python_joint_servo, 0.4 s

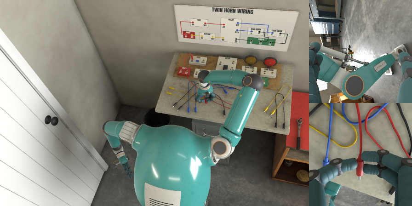R joints 153 53 -118 112 -60 61 -50, 451 -77 889, 0 -1 -100, 53 -85 1, 6, tips 0 -13 129, 12 10 130, -12 10 130. L joints 46 56 -112 53 -20 70 -1, 24 370 455, -68 -63 -38, 24 29 -93, 126, tips 0 75 145, 12 -74 147, -12 -74 147. Torso joints 362. Base. Camera -509 -291 2340, 50 29 -82, 29 -94 -16
right.servo_j([2.675, 0.928, -2.064, 1.950, -1.052, 1.071, -0.875])
right.gripper.move(0.006)
right.move_thumb(0.000, -0.013, 0.129)
right.move_index(0.012, 0.010, 0.130)
right.move_middle(-0.012, 0.010, 0.130)
left.servo_j([0.796, 0.975, -1.957, 0.923, -0.356, 1.213, -0.021])
left.gripper.move(0.126)
left.move_thumb(0.000, 0.075, 0.145)
left.move_index(0.012, -0.074, 0.147)
left.move_middle(-0.012, -0.074, 0.147)
torso.move(0.362)
base.move(0.000, 0.000, 0.000)

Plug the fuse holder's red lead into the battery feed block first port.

right.servo_j([2.612, 1.109, -1.814, 1.889, -0.982, 1.170, -1.140])
right.gripper.move(0.000)
right.move_thumb(0.000, -0.007, 0.126)
right.move_index(0.012, 0.004, 0.128)
right.move_middle(-0.012, 0.005, 0.128)
left.servo_j([0.795, 0.971, -1.957, 0.917, -0.355, 1.217, -0.022])
